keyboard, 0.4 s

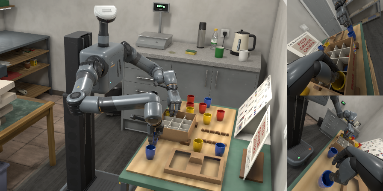R 76 775 1375, -4 100 5, 32 -3 95, 24, tips 16 27 123, 25 67 125, 6 67 124, -13 40 67. L 198 802 1727, -2 99 -11, -33 10 94, 0, tips 17 -40 123, 24 -52 124, 6 -50 124, -13 -42 56. Base. Camera 878, 2 37 93, 100 -5 0

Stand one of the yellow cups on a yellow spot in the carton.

R> f13 x9 thumb 0 6 0 index 0 -5 0 middle 0 -4 0 L> f1 w1 thumb -3 21 10 index 1 -12 5 middle 0 -10 6
